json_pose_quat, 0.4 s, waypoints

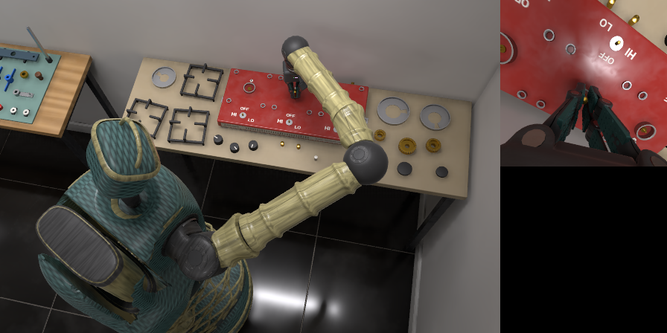R 735 -40 919, -1 0 -100, -67 74 0, 8. Base. Camera -60 -636 2482, 27 31 -91, 63 -77 -8
{"arm": {"position": [0.735, -0.040, 0.919], "rotation": [0.004, 0.361, -0.933, 0.001], "gripper": 0.008}, "base": [0.000, 0.000, 0.000]}

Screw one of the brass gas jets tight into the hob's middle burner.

{"arm": {"position": [0.741, -0.037, 0.914], "rotation": [-0.001, 0.404, -0.915, -0.001], "gripper": 0.006}}
